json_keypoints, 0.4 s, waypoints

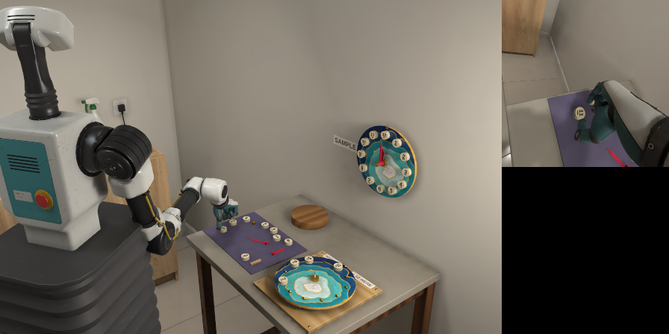R 549 -166 830, 0 0 -100, 99 12 0, 22, tips 17 21 107, 17 73 107, 7 44 74, -10 40 66, -21 39 60. Base. Camera -821 -797 1729, 85 32 -41, 34 -94 -4
{"arm": {"points": [549.8, -165.6, 950.5, 528.4, -168.3, 830.5, 570.5, -163.3, 830.4], "thumb": [16.8, 21.0, 106.6], "index": [16.7, 72.9, 107.4], "middle": [6.5, 43.7, 74.1], "ring": [-9.9, 40.0, 66.0], "little": [-21.0, 38.7, 60.0]}, "base": [0.0, 0.0, 0.000]}

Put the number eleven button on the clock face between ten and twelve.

{"arm": {"points": [550.7, -168.1, 919.6, 529.8, -169.8, 799.5, 571.9, -165.3, 799.6], "thumb": [16.6, 20.5, 106.9], "index": [16.3, 73.4, 107.2], "middle": [6.1, 43.5, 73.8], "ring": [-9.9, 40.1, 65.8], "little": [-20.8, 39.1, 59.6]}, "base": [0.1, 0.1, 0.000]}
